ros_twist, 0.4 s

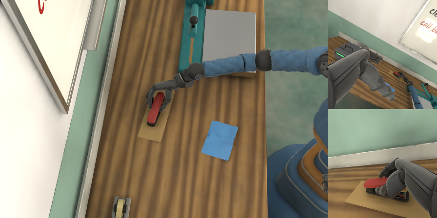R 565 -646 53, 69 31 -66, 52 -84 15, 28, tips 17 23 123, 25 67 125, 6 67 124, -14 59 120. L 456 18 550, -25 -83 -49, -97 23 9, 96, tips 17 13 122, 29 -106 123, 6 -107 125, -18 -107 121. Camera 1002 -20 1515, -28 -36 -89, -78 63 -2

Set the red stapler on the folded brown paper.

right_twist: {linear: {x: -0.001, y: -0.001, z: -0.011}, angular: {x: 0.00, y: 0.00, z: 0.00}}
right_gripper: {position: 0.013}
right_thumb: {thumb_x: 0.000, thumb_y: 0.000, thumb_z: 0.000}
right_index: {index_x: 0.000, index_y: 0.000, index_z: 0.000}
right_middle: {middle_x: 0.000, middle_y: 0.000, middle_z: 0.000}
right_ring: {ring_x: 0.000, ring_y: 0.000, ring_z: 0.000}
left_twist: {linear: {x: 0.000, y: 0.000, z: 0.000}, angular: {x: 0.00, y: 0.00, z: 0.00}}
left_gripper: {position: 0.096}
left_thumb: {thumb_x: 0.000, thumb_y: 0.000, thumb_z: 0.000}
left_index: {index_x: 0.000, index_y: 0.000, index_z: 0.000}
left_middle: {middle_x: 0.000, middle_y: 0.000, middle_z: 0.000}
left_ring: {ring_x: 0.000, ring_y: 0.000, ring_z: 0.000}
